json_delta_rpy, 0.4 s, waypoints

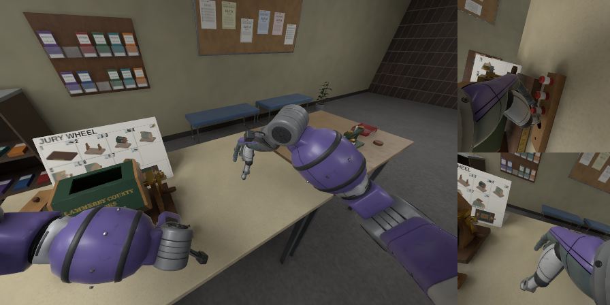R 532 -154 1021, 0 26 -97, 100 2 0, 48, tips 15 4 125, 15 91 125, 6 44 74, -10 41 66. L 456 116 845, 10 52 -85, -98 19 0, 4, tips 15 -31 124, 16 -56 126, 7 -44 69, -10 -40 61. Base. Head -15 35. Camera 164 -22 1350, 79 -21 -57, -25 -97 0

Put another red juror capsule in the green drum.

{"right": {"thumb": {"thumb_x": 0.1, "thumb_y": -0.2, "thumb_z": 0.0}, "index": {"index_x": -0.1, "index_y": -0.1, "index_z": 0.0}, "middle": {"middle_x": 0.0, "middle_y": 0.0, "middle_z": 0.1}, "ring": {"ring_x": 0.0, "ring_y": 0.1, "ring_z": -0.5}}, "left": {"position": {"x": 0.1, "y": 0.5, "z": 27.9}, "rotation": {"roll": 0.0, "pitch": 0.0, "yaw": -0.3}, "grip": 0.00, "thumb": {"thumb_x": 2.0, "thumb_y": -10.0, "thumb_z": -2.9}, "index": {"index_x": 2.0, "index_y": 11.0, "index_z": -4.0}, "middle": {"middle_x": 0.0, "middle_y": -0.1, "middle_z": -4.6}, "ring": {"ring_x": 0.0, "ring_y": -1.1, "ring_z": -3.2}}, "base": {"forward": 0.1, "left": 0.0, "turn_left": 0.0}}
